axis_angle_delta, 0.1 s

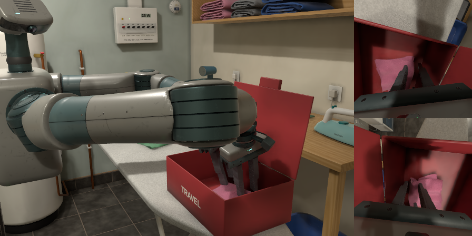R 596 -356 930, 23 12 -97, -97 3 -22, 36. L 597 -258 929, 26 -12 -96, 91 36 20, 36. Base. Camera 37 -1008 1369, 44 86 -25, 89 -46 -2

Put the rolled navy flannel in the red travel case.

right position: 0.3 0.0 1.8; rotation: -0.05 -0.89 -0.46 1.1
left position: 0.3 0.0 1.8; rotation: -0.08 -1.00 0.00 1.0
base: 0.0 0.0 0.0
